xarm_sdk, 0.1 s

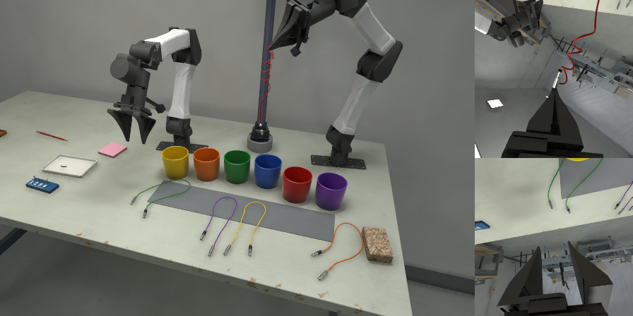R 326 -352 188, 59 -7 -80, 12 99 0, 50. L 225 30 454, 66 -71 -27, 64 71 -31, 0. Camera 1130 59 691, -83 -11 -55, -14 99 2
right.set_servo_cartesian([325.6, -352.2, 187.6, 179.7, 36.4, 172.8])
right.set_gripper_position(568)
left.set_servo_cartesian([225.4, 30.2, 453.8, -131.0, 66.0, -175.6])
left.set_gripper_position(0)

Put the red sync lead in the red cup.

right.set_servo_cartesian([325.5, -352.2, 187.6, 179.7, 36.3, 172.8])
right.set_gripper_position(567)
left.set_servo_cartesian([237.9, 65.1, 450.1, -140.4, 69.4, -182.3])
